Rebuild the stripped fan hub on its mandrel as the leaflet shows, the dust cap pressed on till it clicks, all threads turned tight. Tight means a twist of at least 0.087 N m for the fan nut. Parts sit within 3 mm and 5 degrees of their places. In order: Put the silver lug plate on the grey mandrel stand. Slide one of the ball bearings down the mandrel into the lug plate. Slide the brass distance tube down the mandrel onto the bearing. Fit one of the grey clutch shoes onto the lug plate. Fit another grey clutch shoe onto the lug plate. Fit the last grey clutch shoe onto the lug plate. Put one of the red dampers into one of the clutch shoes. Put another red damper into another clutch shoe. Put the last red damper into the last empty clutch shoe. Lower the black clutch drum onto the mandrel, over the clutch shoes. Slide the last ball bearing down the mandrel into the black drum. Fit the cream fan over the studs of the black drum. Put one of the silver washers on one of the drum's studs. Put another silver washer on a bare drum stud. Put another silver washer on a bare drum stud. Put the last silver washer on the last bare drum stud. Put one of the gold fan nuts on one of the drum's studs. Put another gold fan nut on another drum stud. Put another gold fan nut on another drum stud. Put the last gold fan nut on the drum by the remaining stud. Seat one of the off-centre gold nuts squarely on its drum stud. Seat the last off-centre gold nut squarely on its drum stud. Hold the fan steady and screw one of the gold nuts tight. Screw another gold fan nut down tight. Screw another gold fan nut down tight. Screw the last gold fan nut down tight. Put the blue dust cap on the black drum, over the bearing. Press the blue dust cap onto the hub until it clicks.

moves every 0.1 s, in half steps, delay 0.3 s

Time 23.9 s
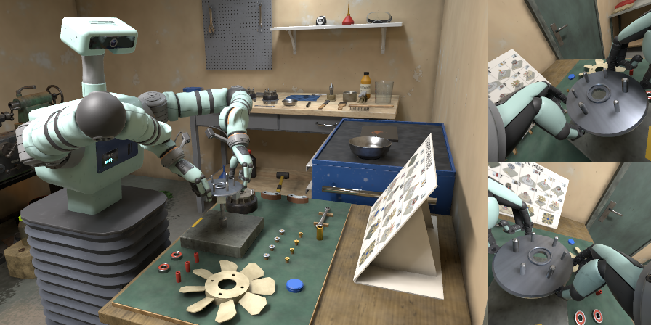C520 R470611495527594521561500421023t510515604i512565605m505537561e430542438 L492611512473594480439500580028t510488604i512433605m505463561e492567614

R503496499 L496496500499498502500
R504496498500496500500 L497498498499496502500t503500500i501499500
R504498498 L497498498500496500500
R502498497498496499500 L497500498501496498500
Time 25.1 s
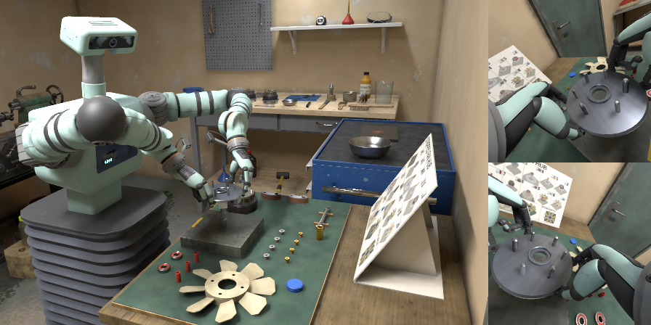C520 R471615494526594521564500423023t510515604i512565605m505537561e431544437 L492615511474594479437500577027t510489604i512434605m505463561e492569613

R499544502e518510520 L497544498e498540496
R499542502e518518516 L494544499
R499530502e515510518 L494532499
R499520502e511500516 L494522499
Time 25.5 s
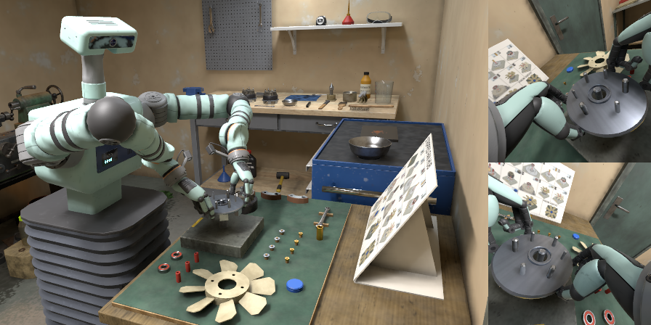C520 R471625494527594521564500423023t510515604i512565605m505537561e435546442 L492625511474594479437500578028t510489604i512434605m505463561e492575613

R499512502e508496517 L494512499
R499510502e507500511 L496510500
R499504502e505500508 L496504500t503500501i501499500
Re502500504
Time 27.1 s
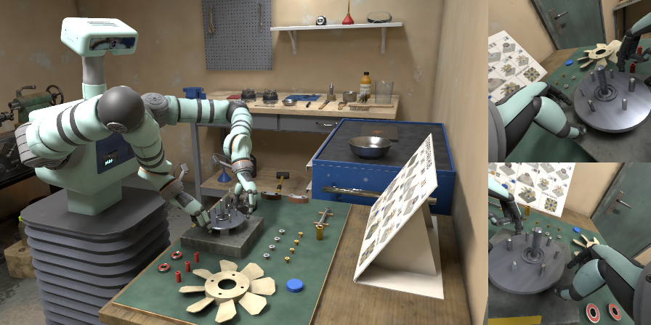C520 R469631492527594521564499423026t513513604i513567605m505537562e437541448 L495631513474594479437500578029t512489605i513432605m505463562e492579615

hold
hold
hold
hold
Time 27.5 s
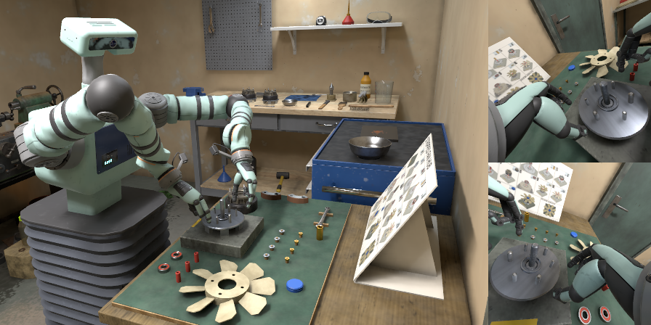C520 R469624492527594521563499423031t512509604i513569605m505537562e433535447 L495624513474594479437500578032t513491605i513431605m505463562e492575615

hold
Lt500502500i501497501m500500504
Lt500508501i503491501m499496519
Lt500515500i504486500m499478537
Lt500517499i505487499m500456538
Li505490498m501455523
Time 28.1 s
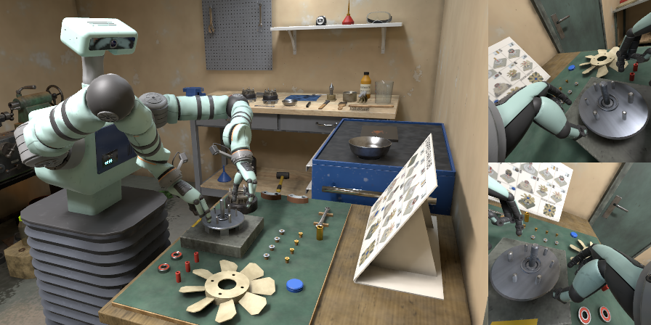C520 R469624492527594521563499423031t512509604i513569605m505537562e433535447 L495624513474594479437500578032t513491605i513430606m505464563e492575615

L498496499t500506498i503494498m501467507
Li502497499m501483500
hold
hold
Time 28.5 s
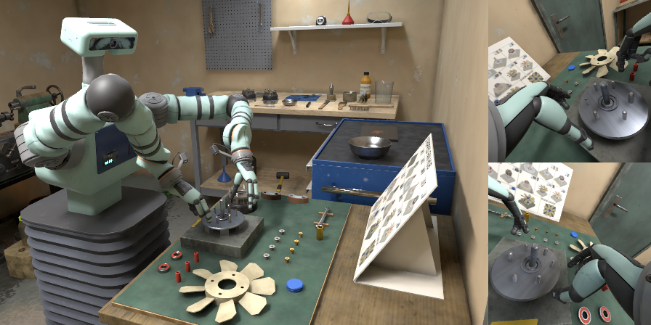C520 R469624492527594521563499423031t512509604i513569605m505537562e433535447 L495624513474594479437500578075t513508604i518414605m505427605e492575615

hold
L497498501
Lt500498501i500501500m500501500
R498484492499496502500 L495480497t500489502i500506501m500506500
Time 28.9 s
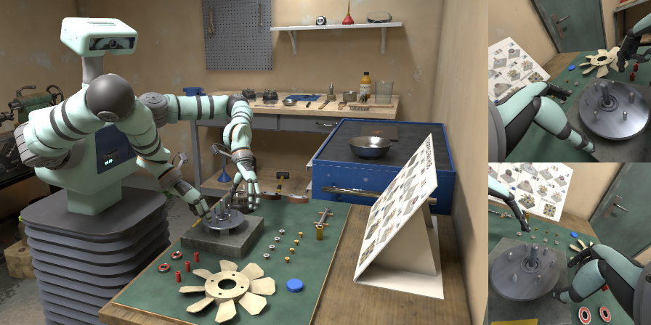C520 R469624492527594521563499423031t512509604i513569605m505537562e433535447 L495624513474594479437500578081t512511603i520411605m506410606e492575615

R496464479497490505500 L490456494t500483502i500511501m500512500
R494442468492484509500 L469450478503500495500t500486501i500509500m500511500
R491424457488478512500 L440460456509500489500t500491500m500511500
R491416450488476512500 L423482441511502486500t500493499i500506499m500512500
R492414448487476511500 L418508435511502486500t500497499i500508499m500505499
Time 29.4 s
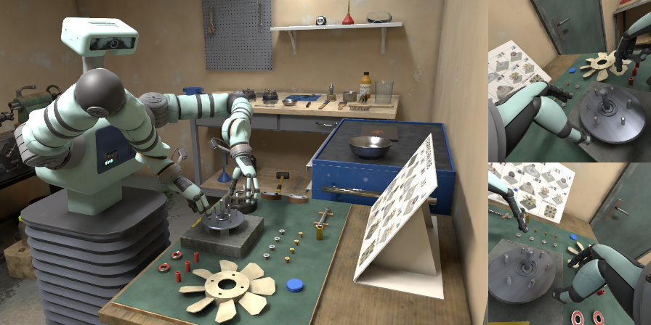C520 R469619489523595521567500426031t512509604i513569605m505537562e429532444 L494619512474594479437500577066t512498605i520421607m505419606e492572615

R493414451485474512500 L416520434511502486500t500496500i500503500m500505500
R493414454485474512500e413468477 L417522437511502486500t500498500i500504500m500503500
R493414454485476509500 L417522440511502486500t500496500i500501500
R493412454483476508500 L414522441511502486500t501490499i500505500m500505499
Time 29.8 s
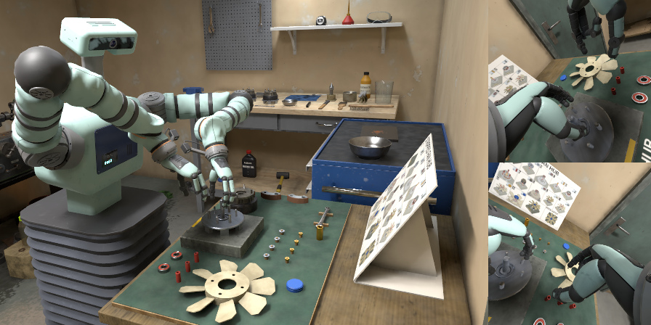C520 R467601478511598514580500440031t512509604i513569605m505537562e409521434 L477618500484598487437500578049t513491604i520430605m505429605e496569597

R494436461484478507500 L420534444508502486500t500499500i500501500m500501500
R496470472488484504500 L429548447507502488500t500502500
R498492485493490503500 L449554464505502491500t500505500
R499500497496496502500 L476554485503502495500m500499500
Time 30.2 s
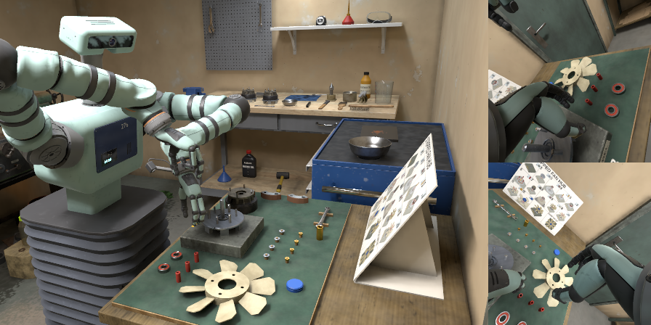C520 R465583467502600505590500456031t512509604i513569605m505537562e390516429 L459624486495600496439500579039t513484604i520433606m505434605e492568569

L492538498
L498516503
hold
R497498501 L498498503
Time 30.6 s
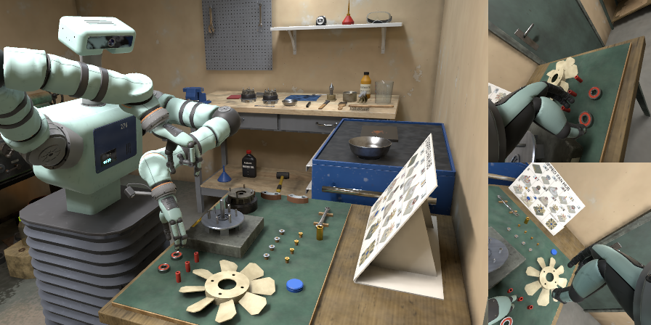C520 R465582463500600500593500462031t512509604i513569605m505537562e386516428 L451636479500600501440500580043t513488604i520432606m505433605e485574553

hold
L499498502
hold
hold
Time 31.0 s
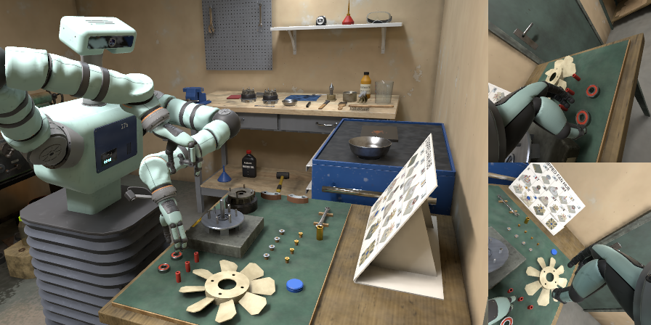C520 R465582464500600500592500462031t512509604i513569605m505537562e386516428 L451637479500600500440500580044t513489604i520432606m505433605e484576553

R500496504
R500496507 L501496506
R500498507 L500498507
L500498504
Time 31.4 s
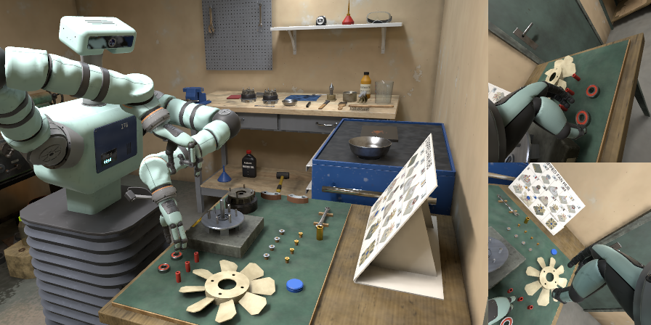C520 R465582464500600500592500462031t512509604i513569605m505537562e386516428 L451637479500600500440500580044t513489604i520432606m505433605e484576553

R500496504
hold
hold
L499510502
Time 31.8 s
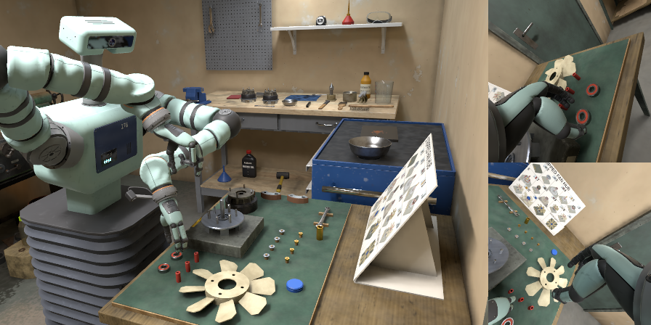C520 R465582464500600500592500462031t512509604i513569605m505537562e387516428 L451637479500600500440500580044t513489604i520432606m505433605e485576553

L501528503
L500532504500498500500
L499524502
L499512502
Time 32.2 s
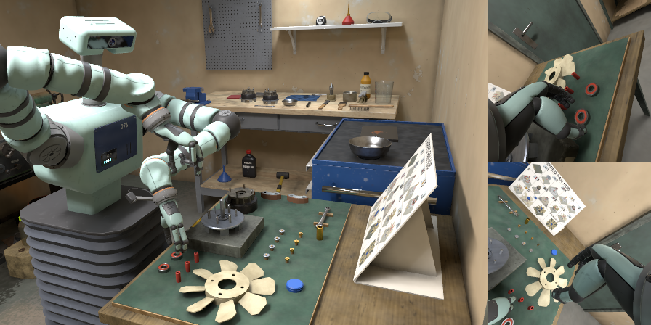C520 R465582464500600500592500462031t512509604i513569605m505537562e387516428 L451639479500600500440500580044t513489604i520432606m505433605e485577553

L498504503
hold
hold
Lt500499500
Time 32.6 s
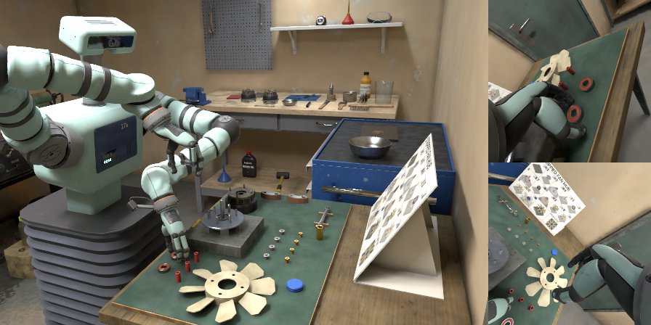C520 R465582464500600500592500462031t512509604i513569605m505537562e387516428 L451644479500600500439500579044t513489604i520432606m505433605e484581553

Lt500495500i500505500m500505500
hold
Lt500495500m500505500
Lt500496500i500505500m500505500
Lt500496500i500505500m500505500
Li500505500m500505500
